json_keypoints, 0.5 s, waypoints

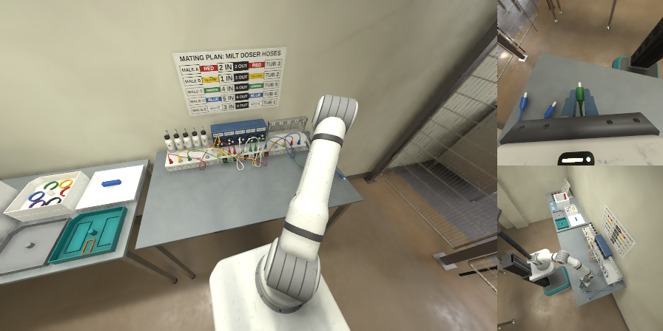R 379 -416 59, -59 -22 -78, -29 96 -5, 14. Base. Head -17 47. Camera 0 127 747, 65 -20 -73, -29 -96 0
{"arm": {"points": [450.1, -390.0, 152.4, 384.4, -432.1, 59.8, 374.6, -400.0, 58.2]}, "base": [0.0, 0.0, 0.000], "head": [-0.299, 0.821]}

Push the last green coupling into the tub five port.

{"arm": {"points": [459.2, -440.3, 235.1, 451.0, -447.0, 115.1, 449.0, -426.9, 115.9]}, "base": [0.3, 0.0, 0.000], "head": [-0.298, 0.818]}
